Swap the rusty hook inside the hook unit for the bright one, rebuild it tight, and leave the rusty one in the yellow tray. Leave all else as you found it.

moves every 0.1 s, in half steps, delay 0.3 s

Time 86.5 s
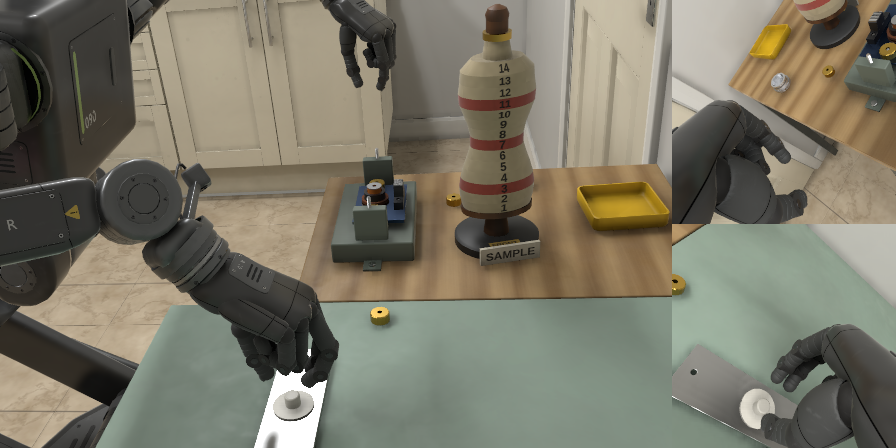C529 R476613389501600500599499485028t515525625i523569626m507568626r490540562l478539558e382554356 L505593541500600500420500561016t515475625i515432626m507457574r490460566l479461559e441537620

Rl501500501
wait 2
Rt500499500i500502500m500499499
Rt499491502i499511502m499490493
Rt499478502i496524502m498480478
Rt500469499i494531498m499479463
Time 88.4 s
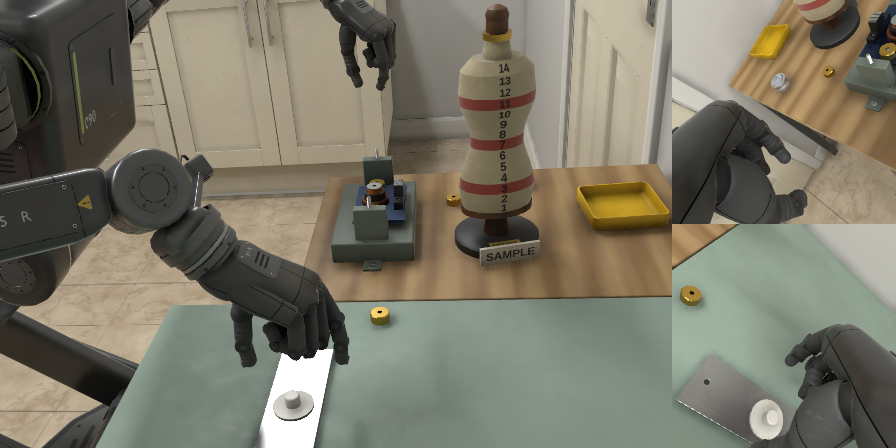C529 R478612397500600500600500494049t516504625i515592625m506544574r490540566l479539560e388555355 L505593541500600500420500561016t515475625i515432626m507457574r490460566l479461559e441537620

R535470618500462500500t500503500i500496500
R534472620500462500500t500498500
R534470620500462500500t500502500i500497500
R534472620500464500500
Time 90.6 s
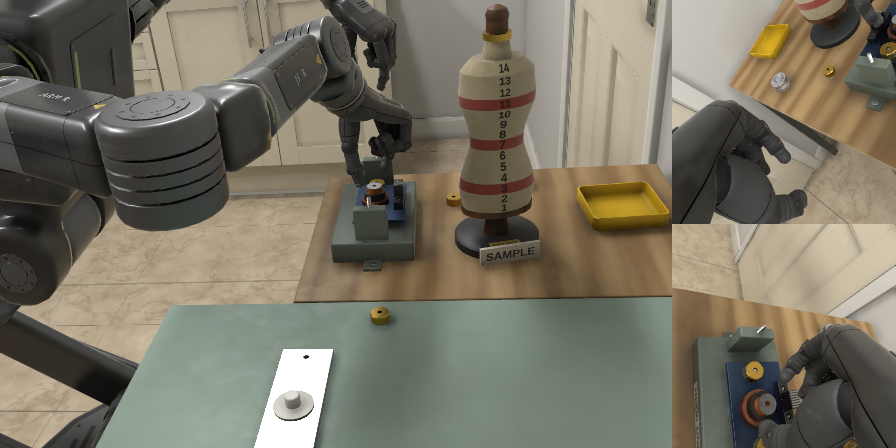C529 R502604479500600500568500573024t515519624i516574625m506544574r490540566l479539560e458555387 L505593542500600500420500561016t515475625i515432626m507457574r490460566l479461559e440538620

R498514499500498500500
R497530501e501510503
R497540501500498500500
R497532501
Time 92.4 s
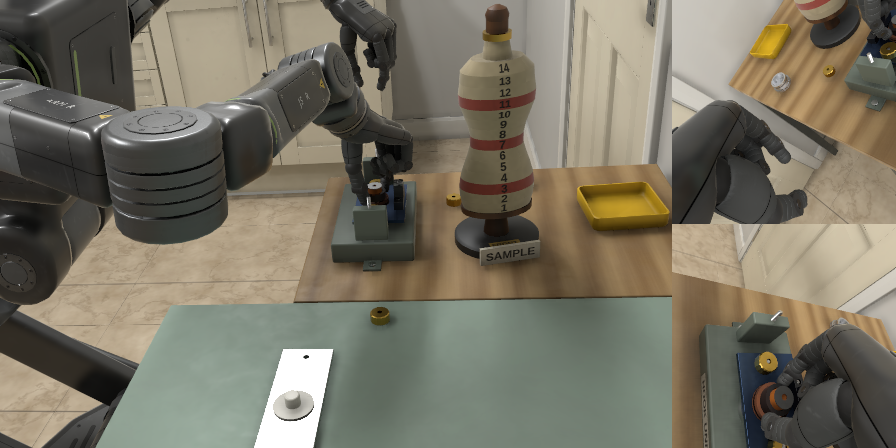C529 R502611479500600500567500574015t515526625i515568626m506544574r490540566l479539560e457558387 L505593542500600500420500561016t515475625i515432626m507457574r490460566l479461559e440537620

R497490498t500511497i501488497m500500497r500500497l501501497
R497480498t501512497m500500497r500500497
R498474499m500500497r500500497l501500498
R498474499m500500497r500500497l500500498
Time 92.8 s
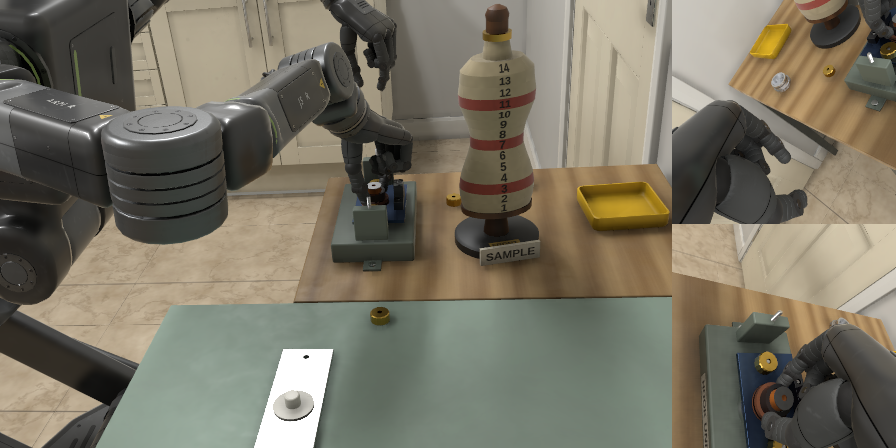C529 R502611479500600500567500574013t515527624i516566625m507544571r490540563l479539557e457558387 L505593542500600500420500561016t515475625i515432626m507457574r490460566l479461559e440537620

R498484499
Rm500500497r500501497l500500498
R498496499
Rm500500497l500501498
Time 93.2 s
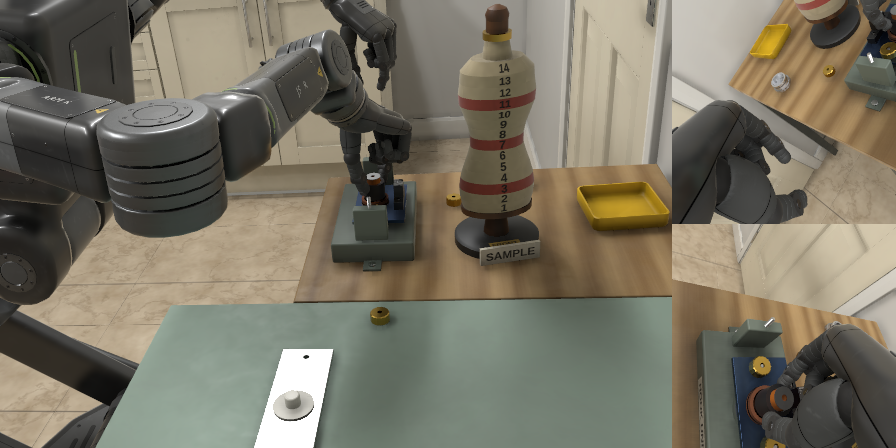C529 R502607479500600500567500574013t515527624i515566625m507544567r490540559l479540554e457556387 L505593542500600500420500561016t515475625i515432626m507457574r490460566l479461559e440537620

hold
Rm500501498r499501499
R498496499
R499480494l500501499
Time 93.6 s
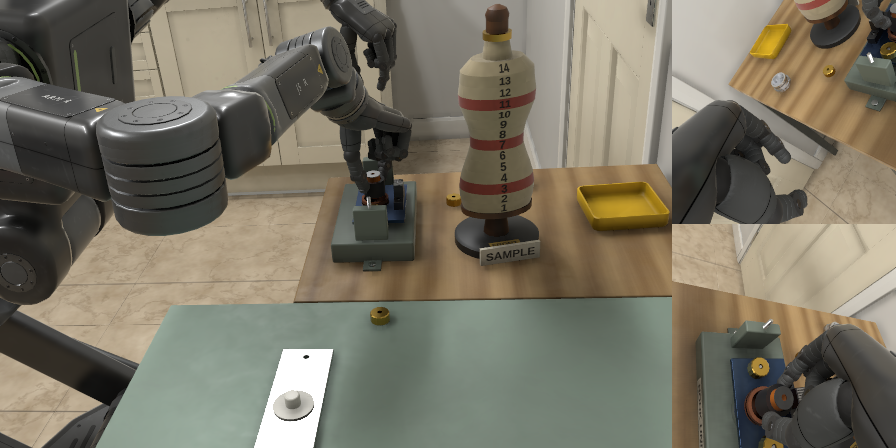C529 R502607479500600500567500574013t515527624i515566625m507544564r490541557l478541552e457556387 L505593542500600500420500561016t515475625i515432626m507457574r490460566l479461559e440537620

R502464485r500501499
R510454457500504500500
R518460429500506500500
R527476404500508500500e455488451
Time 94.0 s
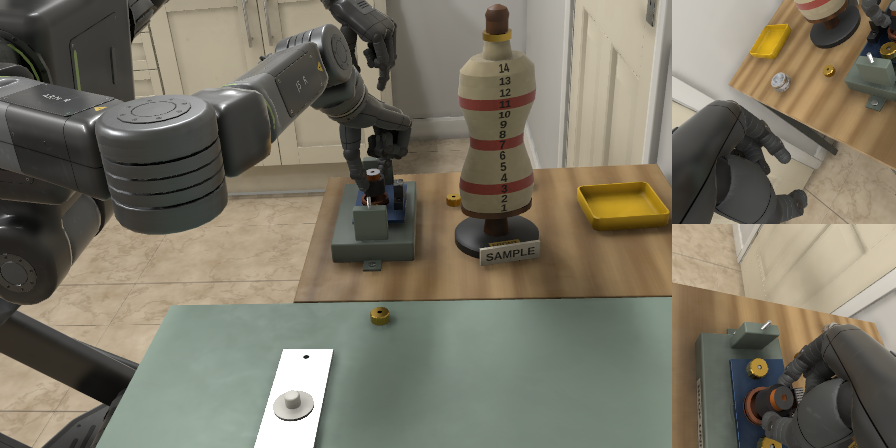C529 R502604478500600500567500574013t515527624i515566625m507545563r490542556l478542551e457554387 L505593542500600500420500561016t515475625i515432626m507457574r490460566l479461559e440537620

R531492390500508500500e447496446
R531512385500510500500
R531524390500510500500
R530538391500510500500
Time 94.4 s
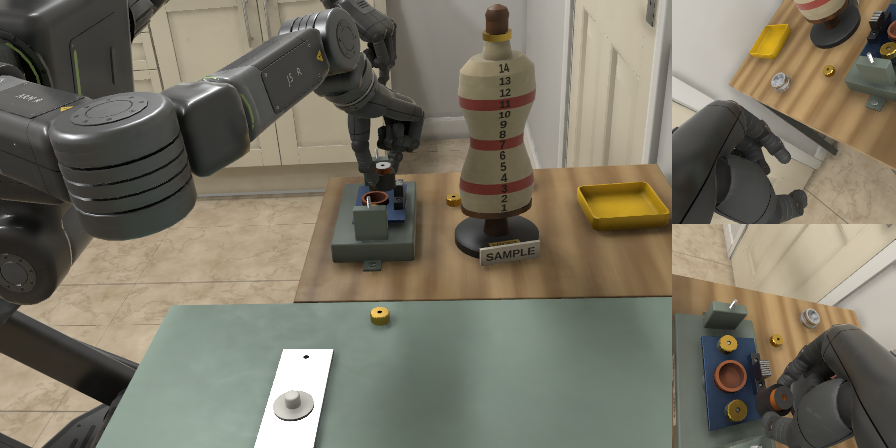C529 R507599463500600500570500571013t515527624i515566625m507545563r490542556l478542551e449552378 L505593542500600500420500561016t515475625i515432626m507457574r490460566l479461559e441537620

R530544394500508500500
R529548393500508500500
R528546398498508499500e468516480
R524544404498510499500e473512483
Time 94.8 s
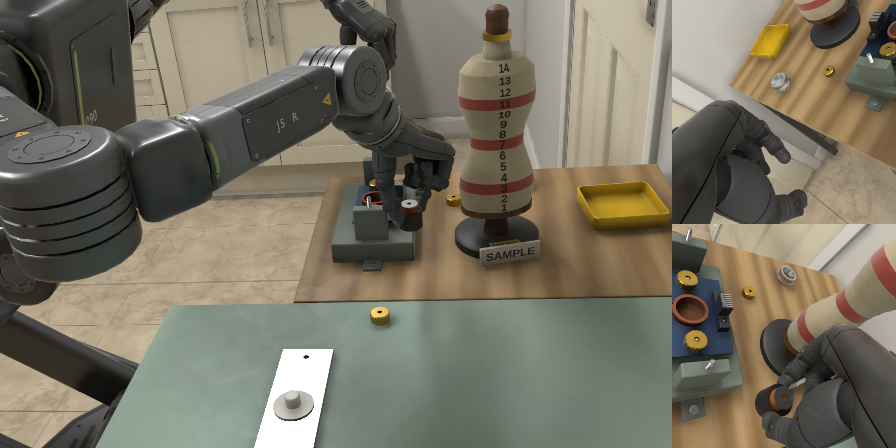C529 R513605442500600500575500567013t515527624i515566625m507545563r490542556l478542551e440556370 L505593541500600500420500561016t515475625i515432626m507457574r490460566l479461559e440537620

R522542419500508500500e481512488
R514536443500506500500
R507532469
R502526489
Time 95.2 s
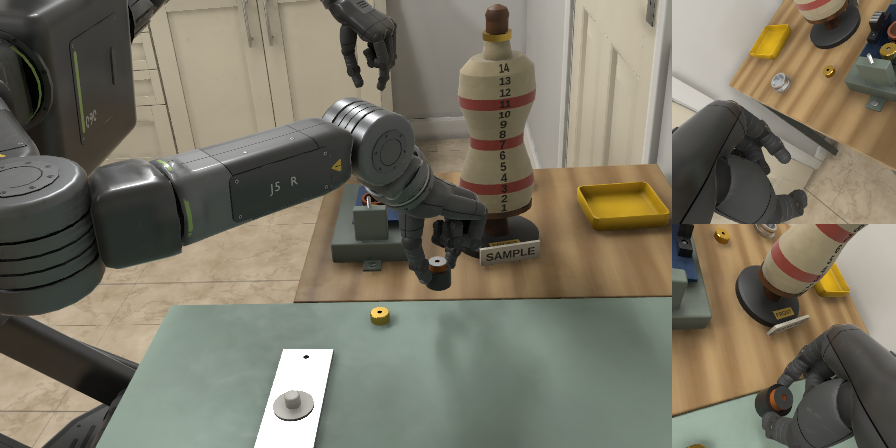C529 R518614424500600500578500562014t515527624i515566625m507545563r490542556l478542551e435559367 L505593541500600500420500561016t515475625i515432626m507457574r490460566l479461559e441538620

R498520499t500509498i501491498
R499512502t500503499i500497499
Rt500499500i500501500
Rt500499500i500501500
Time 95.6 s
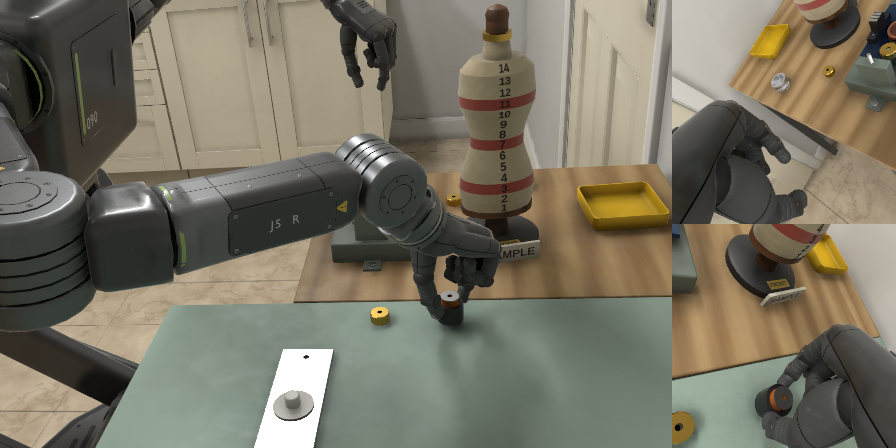C529 R520620420500600500579500562014t515527624i515567625m507545563r490542556l478542551e434562367 L505593541500600500420500561016t515475625i515432626m507457574r490460566l479461559e440538620

R498500499t500498500i500502500
Rt500498500i500502500
Rt500494500i500506500m500500502r500499502l500499501
Rt500495500m500499506r500497503
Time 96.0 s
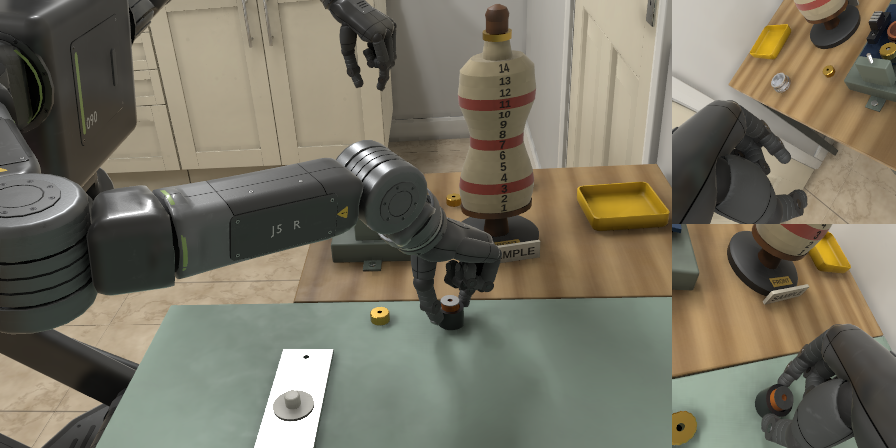C529 R520621420500600500579500562017t515525624i515568625m507545563r490542556l478542551e434562367 L505593541500600500420500561016t515475625i515432626m507457574r490460566l479461559e440538620

Rm500498507r500498506l501498505
Rm500499507l501499504
Rm500500506l501498504
Rr500500502l501498503
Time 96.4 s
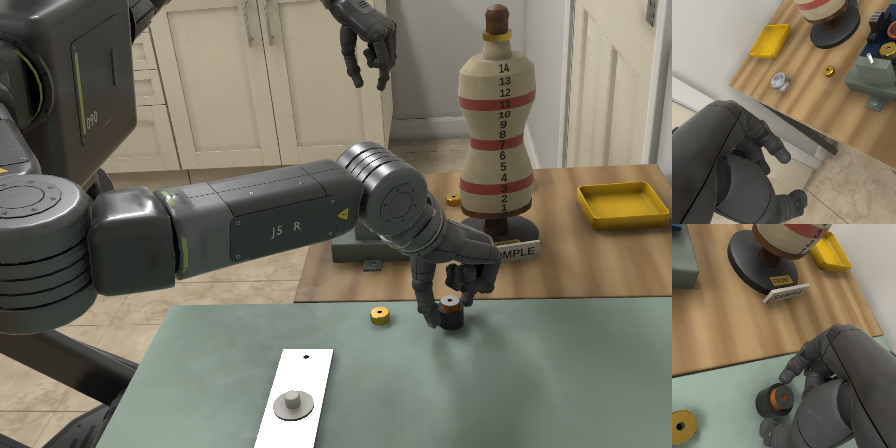C529 R520621420500600500579500562024t515520624i515574625m507544568r490540559l478540552e434562367 L505593541500600500420500561016t515475625i515432626m507457574r490460566l479461559e440538620

R498496503r500500502l501499503
Rr500500502
Rr500500502
Rr500500502l500501501
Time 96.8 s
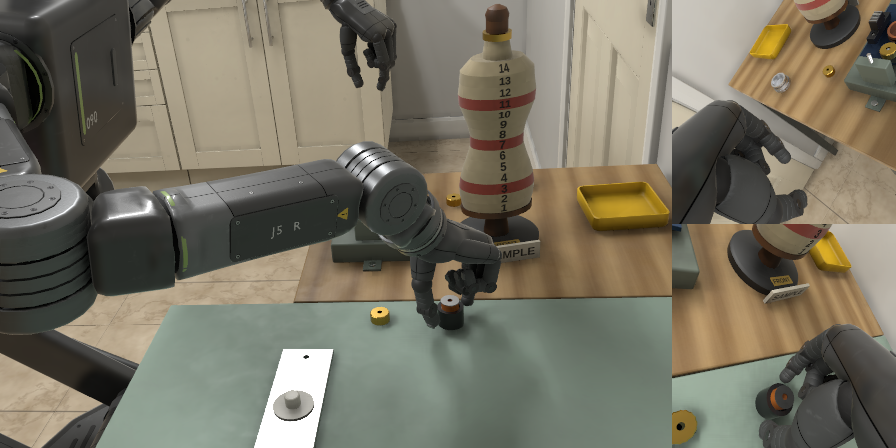C529 R520621420500600500579500561025t515519624i515575625m507544574r490540563l479538557e434562367 L505593541500600500420500561016t515475625i515432626m507457574r490460566l479461559e440538620

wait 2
R497474505t500505500i500494500l500500501
R495450516500504500500
R486436545500518500500i500494500
R476444577500532500500t500504500i500495500
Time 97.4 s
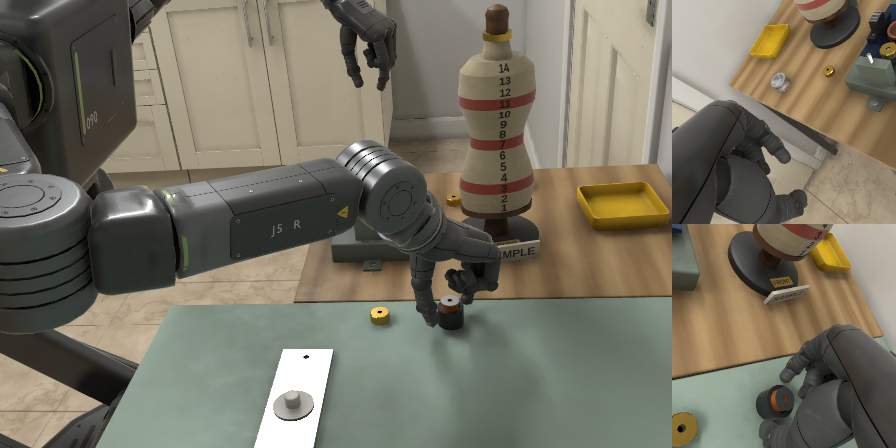C529 R520621420500600500579500562025t515519624i515575625m507544574r490540566l479539559e434562367 L505593541500600500420500561016t515475625i515432626m507457574r490460566l479461559e440538620

R470450601500540500500 L497498501
R470452609500542500500t500504500e547472531
R469452610500544500500i501495499l500500499
R470452606500544500500t500501500i500499500l501500500
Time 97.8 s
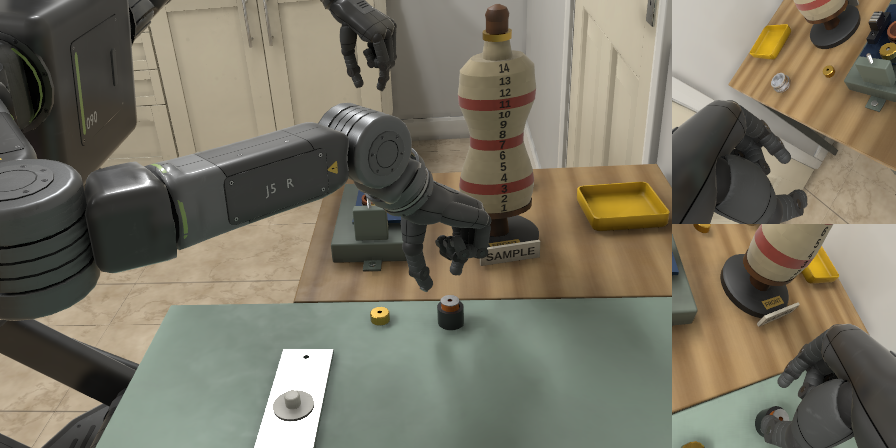C529 R517610430500600500586500551015t515525624i515567626m507544574r490540566l479539560e437557368 L505593541500600500420500561016t515475625i515432626m507457574r490460566l479461559e440538620

R469458599500542500500i500501500l501500500
R476462588501538498500l500500501
R483476569500526500500i500501500
R492490554502516501500e541488547
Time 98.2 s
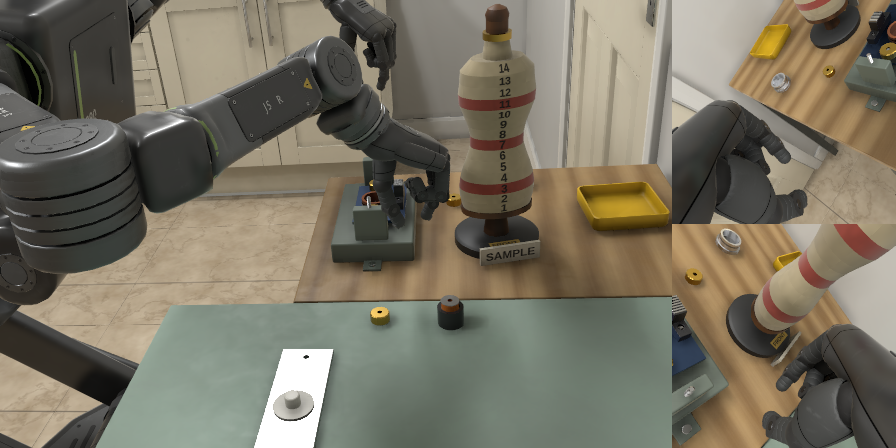C529 R511602450500600500597500525011t515528624i515564625m507544574r490540566l479539559e448553377 L505593541500600500420500561016t515475625i515432626m507457574r490460566l479461559e440537620

R501506559502520501500e547492560
R507514572500530500500
R507520580500532500500
R509516569500528500500l500500499
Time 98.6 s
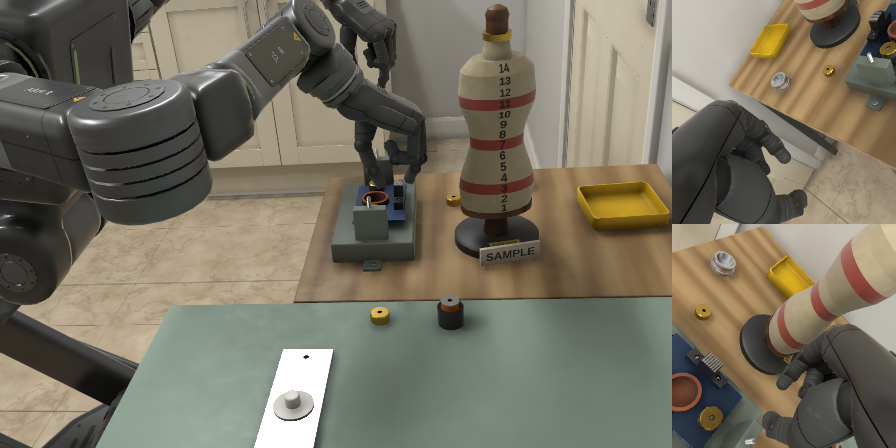C529 R509598463500600500600500509012t515527624i515566625m507544574r490540566l479539560e458550387 L505593542500600500420500561016t515475625i515432626m507457574r490460566l479461559e440537620

R504510543500518500500
R501502517
hold
hold
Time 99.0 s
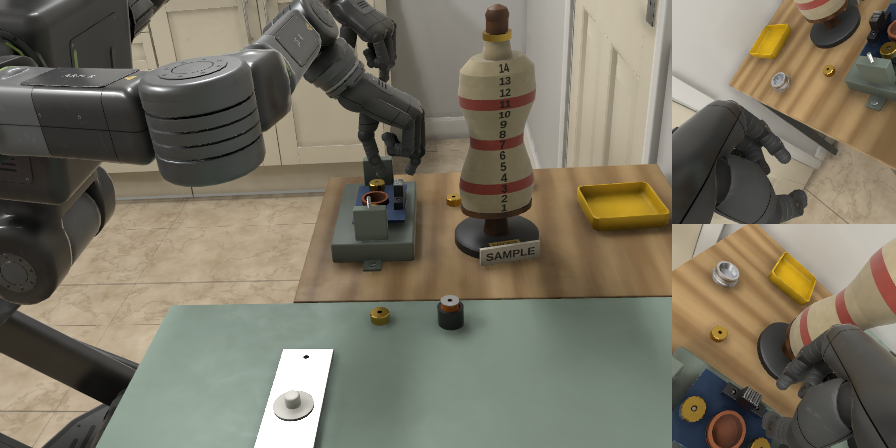C529 R511602477500600500599500490012t515527624i515566625m507544574r490540566l478539560e467552403 L505593542500600500420500561016t515475625i515432626m507457574r490460566l479461559e440537620

hold
hold
R498514499
R497530498501502498500
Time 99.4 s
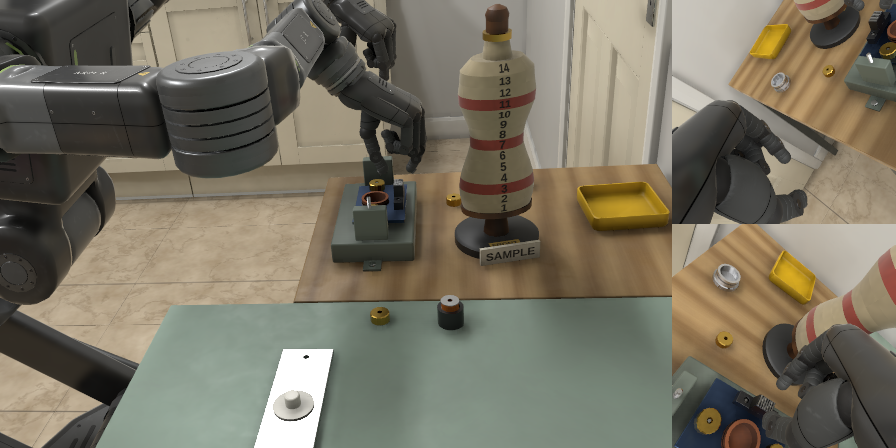C529 R511602478500600500599500488012t515527624i515566625m507544574r490540566l478539559e467552404 L505593541500600500420500561016t515475625i515432626m507457574r490460566l479461559e441537620

R497540498
R497534498
R498520499e502506501
hold
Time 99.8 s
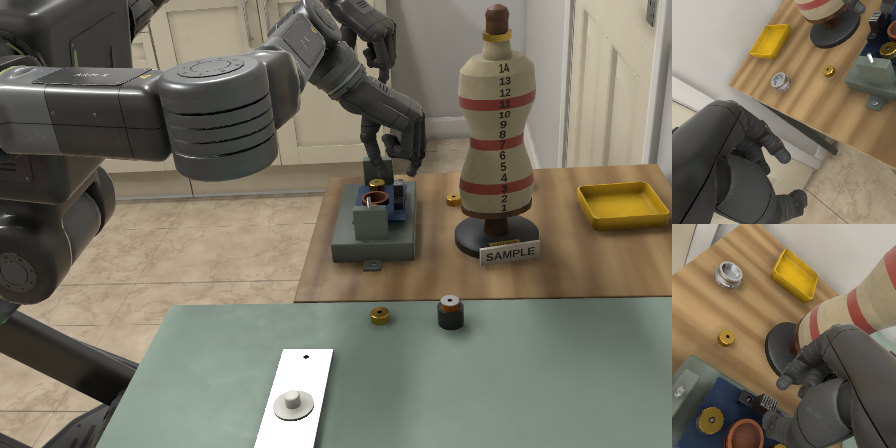C529 R511606478500600500599500487012t515527624i515566625m507544574r490540566l478539559e467555404 L505593542500600500420500561016t515475625i515432626m507457574r490460566l479461559e440537620

R498498499
Rt500502500i500497500
Rt500505500i500495500
Ri500495500
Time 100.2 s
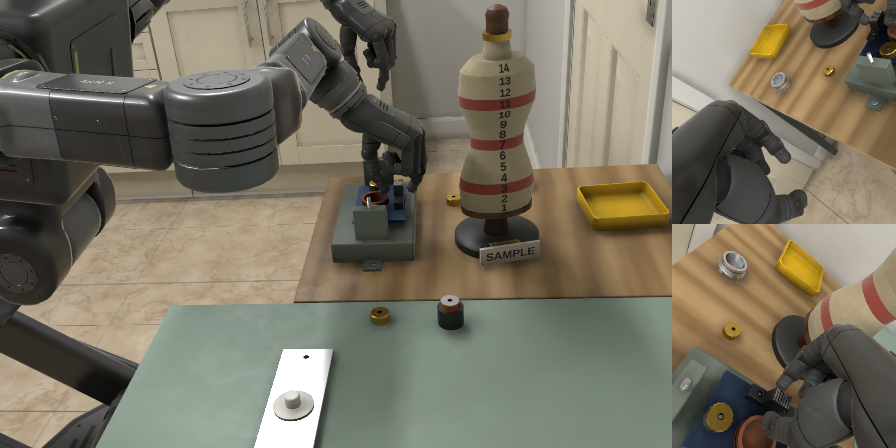C529 R511610478501600500599499487012t515527624i515566625m507544574r490540566l478539559e468555404 L505593542500600500420500561016t515475625i515432626m507457574r490460566l479461559e440538620

Rt500504500i500495500
Rt500504500i501495500
Rt500504500i501495500
Rt500504500i500499500
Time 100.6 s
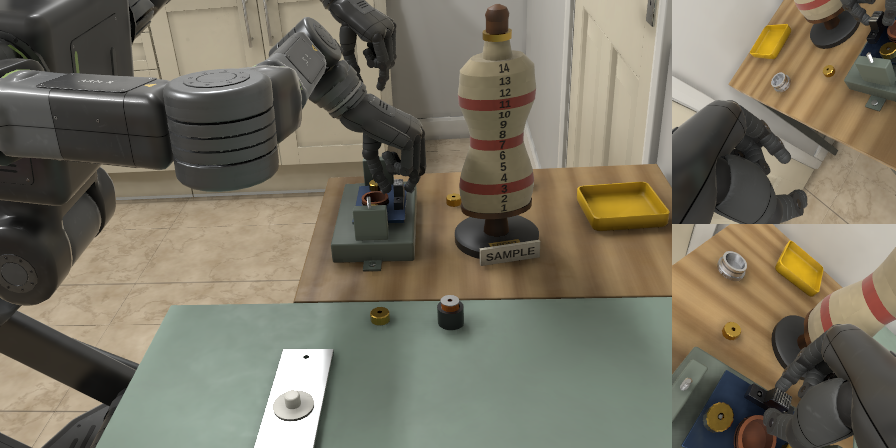C529 R511610478501600500599499487006t515532624i515561626m507544574r490540566l478539559e467555404 L505593542500600500420500561016t515475625i515432626m507457574r490460566l479461559e440538620

Rt500503499i500495498
Rt501509497i502488496m500500498r500501498l501501498
Rt501515494i503482493m500500497r500500497
Rt502516494m500500497r500500497l501501497
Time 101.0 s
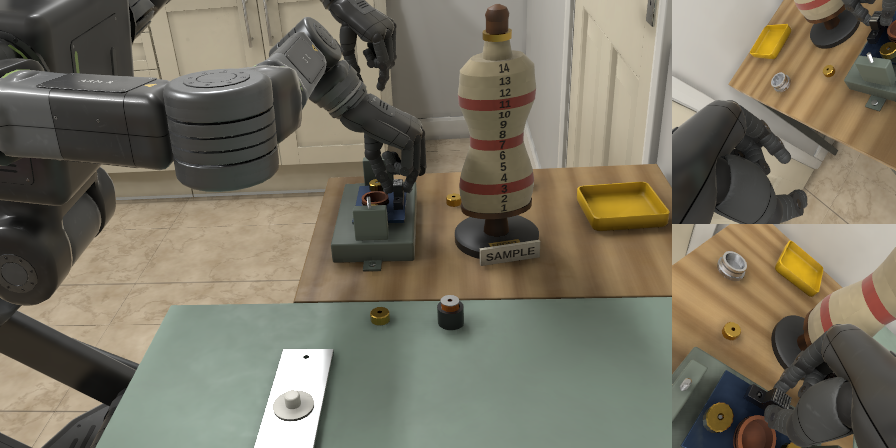C529 R511610478501600500599499487002t515534625i516559626m507544574r490540566l478539559e467555404 L505593542500600500420500561016t515475625i515432626m507457574r490460566l479461559e440538620

R498490499t502517494i503482493m500500497r500500497
R498484499m500500497r500500497l500500498
R498476499m500500497r500500497l500500498
R497478498m500500497r500500497l500500498
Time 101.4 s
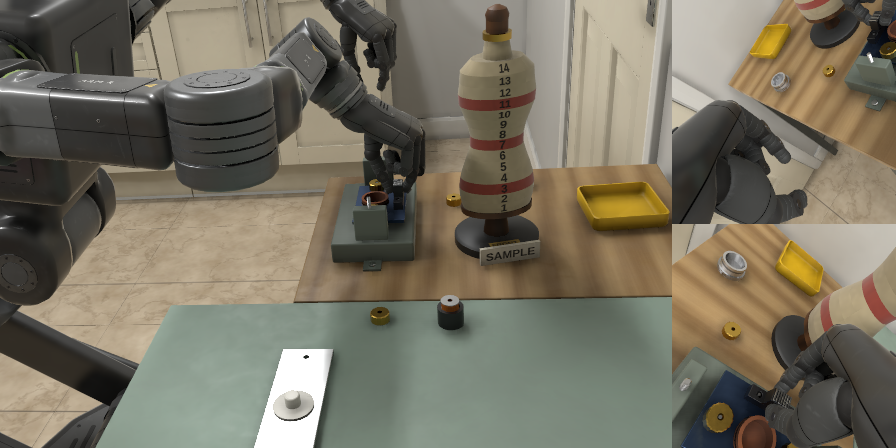C529 R511610478500600500599500487001t515535624i516557625m507544571r490540563l479540556e467555404 L505593542500600500420500561016t515475625i515432626m507457574r490460566l479461559e440538620

R498484499
R498490499m500500497r500501497l500501498
hold
Rm500500497l500501498
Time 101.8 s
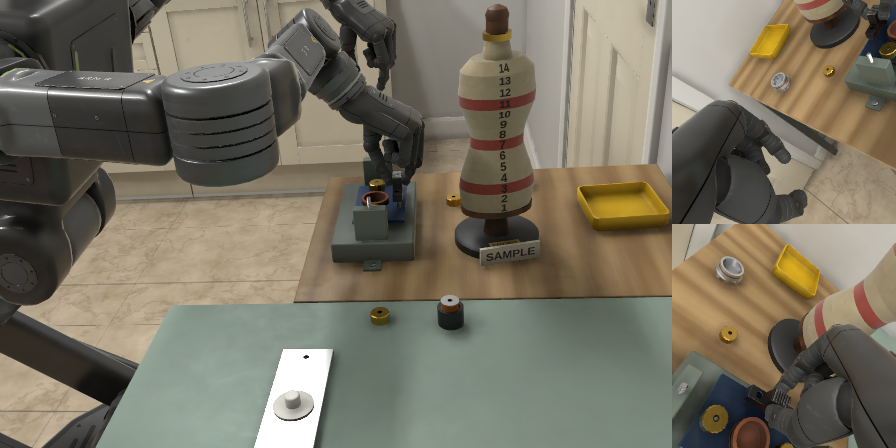C529 R510606478501600500599499487001t515535624i516557625m507544567r490540559l479540554e467554403 L505593542500600500420500561016t515475625i515432626m507457574r490460566l479461559e440538620

hold
R498490496m500501498r499501499l500501499
R497476489
R501470465
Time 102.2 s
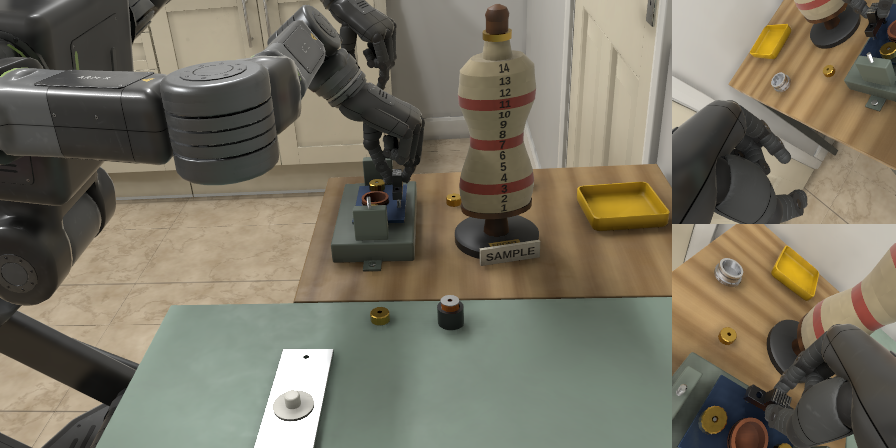C529 R511606478501600500599500487001t515535624i516557625m507544564r490541557l478541552e467554404 L505593542500600500420500561016t515475625i515432626m507457574r490460566l479461559e440538620

R503478431r500502499
R502492405e454494422
R502498395e446496417
R508504404e451500432
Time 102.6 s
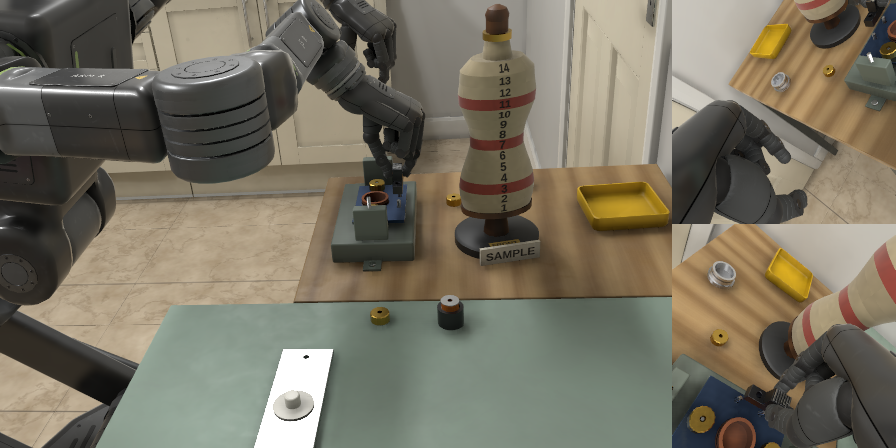C529 R511602473501600500599499487001t515535624i516557625m507545563r490542556l478542551e465552399 L505593542500600500420500561016t515475625i515432626m507457574r490460566l479461559e440538620

R517510419e458508446
R533518424e466512460
R548522419500502500500e467514463
R559528409e471516470
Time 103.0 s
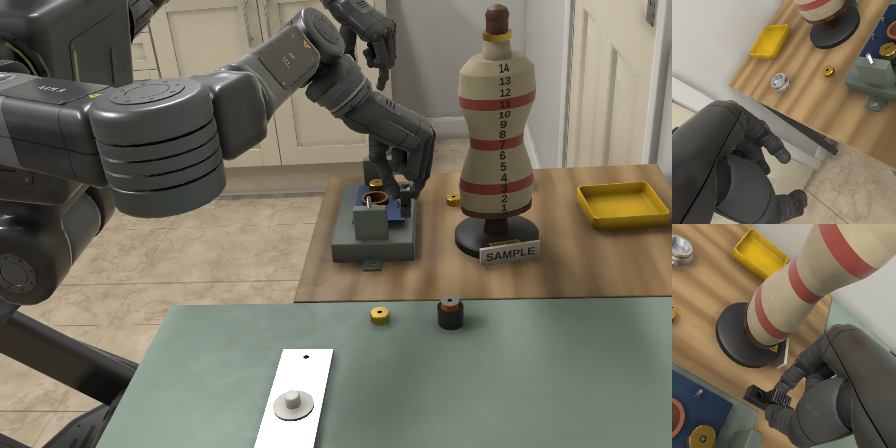C529 R513603455501600500599499487001t515535624i516557625m507545563r490543556l478542551e456552385 L505593541500600500420500561016t515475625i515432626m507457574r490460566l479461559e440538620

R562530407e475516475
R564530405e479514480
R565530406
R562526411
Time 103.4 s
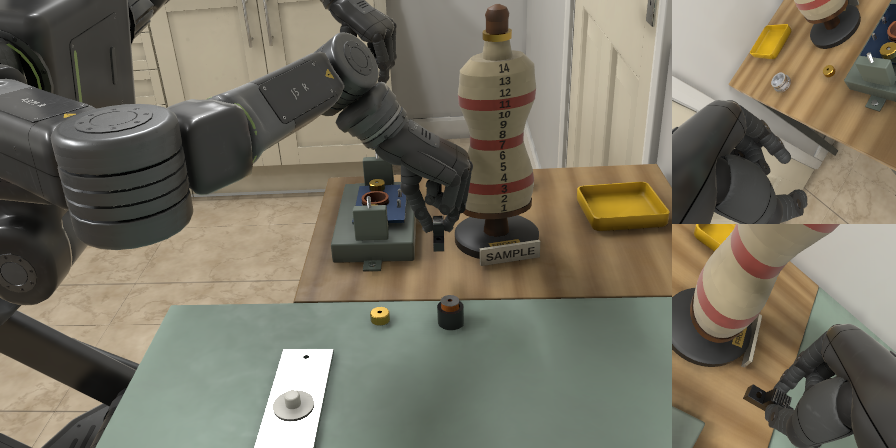C529 R523608439500600500599500486001t515535624i516557625m507545563r490543556l478542551e450555379 L505593541500600500420500561016t515475625i515432626m507457574r490460566l479461559e440537620

R554524421
R540524440
R522524464
R508524486
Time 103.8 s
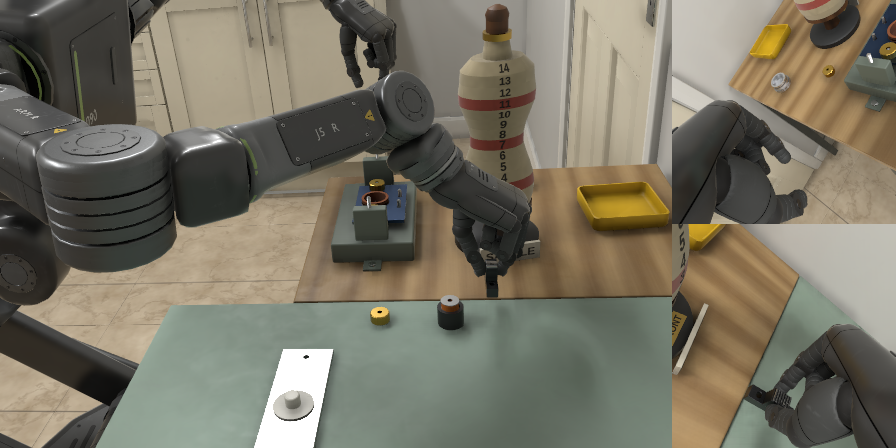C529 R535614422500600500599500486001t515535624i516557625m507545563r490543556l478542551e448558377 L505593541500600500420500561016t515475625i515432626m507457574r490460566l479461559e440537620

R502522497
R500516500t501509497i502491497
R497510501t500501500i500499500
R497502501500502500500t500499500i500501500
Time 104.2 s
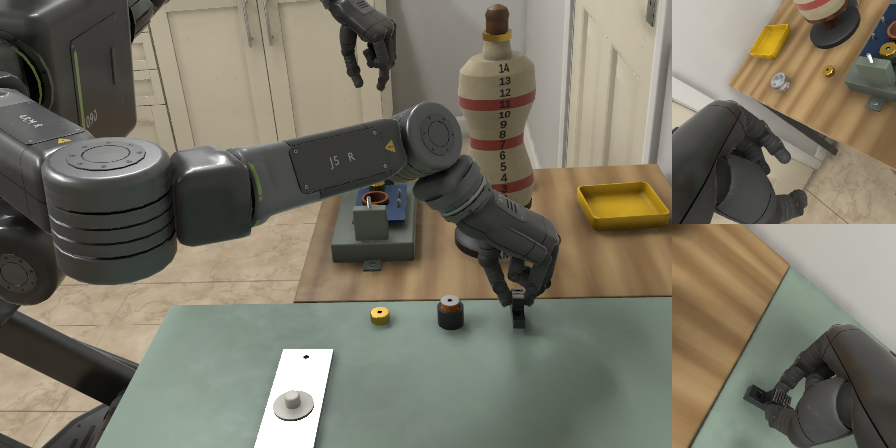C529 R539619418500600500599500486001t515535624i516557625m507545563r490543556l478542551e448560377 L505593541500600500420500561016t515475625i515432626m507457574r490460566l479461559e440537620

Rt500499500i499502500
Rt500498500
Rt500497500i499502500
Rt500494500i499507500m500498503r500498503l501498502
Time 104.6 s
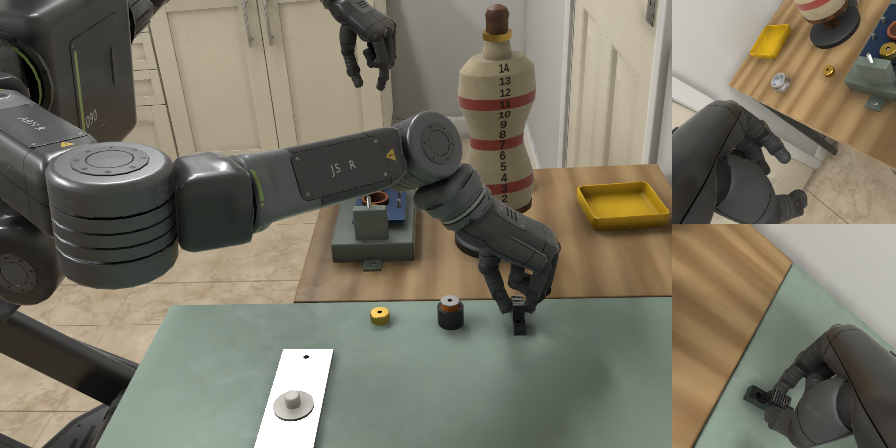C529 R539620418500600500599500485004t515533624i516559626m507545563r490543556l478542551e448561378 L505593541500600500420500561016t515475625i515432626m507457574r490460566l479461559e440537620

Rt500496500m500499503r500499503l500499503
Rt500498500m499499507r500498506l501498505
R498494499m499501505r500499503l500499504 L498498496
R492474497500498500500t500498500i500502500m500500504r500500502 L498498477500498500500
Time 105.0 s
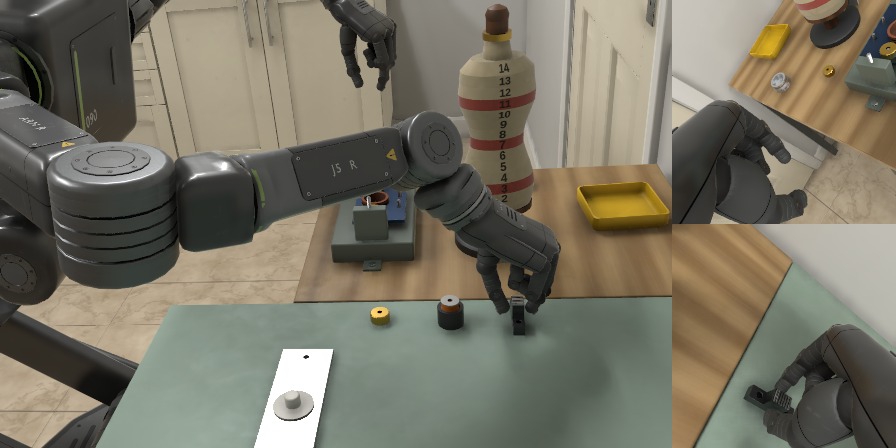C529 R539621418500600500599500485011t515528624i515564626m507544565r490542558l478541553e448561378 L505593541500600500420500561016t515475625i515432626m507457574r490460566l479461559e440537620

R484452492500496500500m500500502r500500502l500500502e488474485 L495498452500494500500
R457444483500484500500m500500502e459470463 L492498422500488500500
R427450469500470500500m500500502r500500502l500500502e431474445 L490500402500486500500
R405458460500460500500m500500502r500500502e406482435 L490504390500484500500
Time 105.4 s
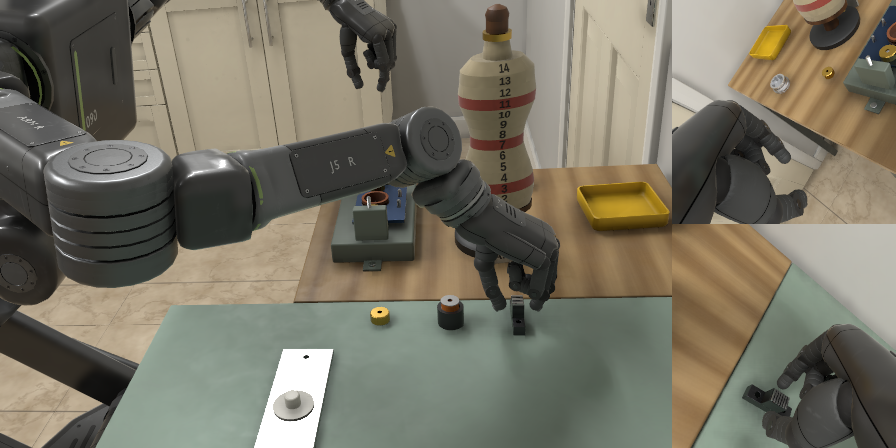C529 R538617418500600500599500486014t515526624i515568626m506544570r490541562l478540557e447559376 L505593538500600500420500559016t515475625i515432626m507457574r490460566l479461559e443536618

R400458457502458501500m500500502r500500502 L491512386500484500500
R396460459502458501500m500500502l501500501 L491518386498484499500
R398460460502458501500r500499501 L491522389498484499500
R398466460500458500500r500499501l501499501 L490522390498484499500e575488387
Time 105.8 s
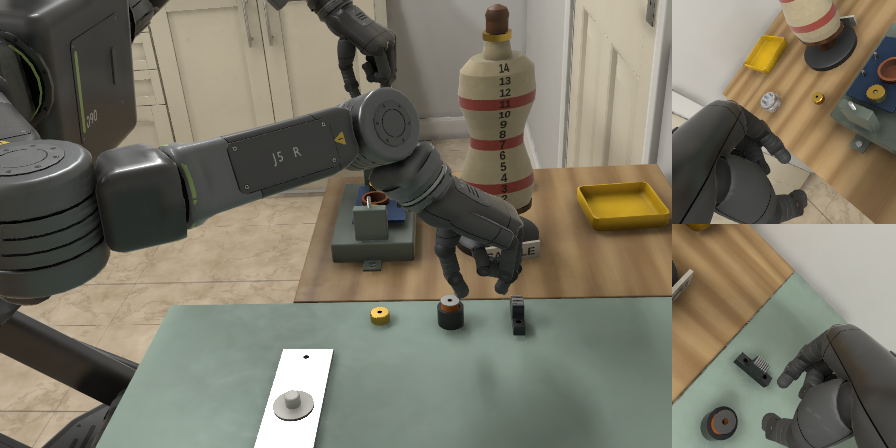C529 R523608411500600500600500508015t515526624i515568626m506544573r490541564l478540559e432555365 L504594518500600501414499551016t515475625i515432626m507457574r490460566l479461559e458527604

R402472460500460500500 L490524390500484500500e568490375
R413482465500464500500 L492522391500484500500e558496376
R428492472502470501500 L493524390498484499500e551508369
R457498485501482503500 L493522394498486499500e539512373
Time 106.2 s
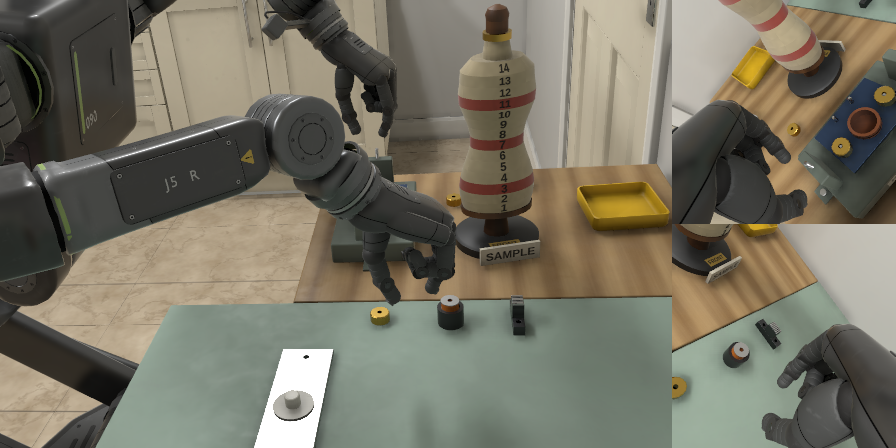C529 R504602403501600500594499534015t515526624i515568626m507543574r490540566l479539560e412554358 L502599497500600501409500542016t515475625i515432626m507457574r490460566l479461559e473524583

L493522401498486499500e529510381
R495498504 L493518420500488500500e519514406
R498496503500500500500 L494512442498492499500e509510428
L496504469498496499500e505508465
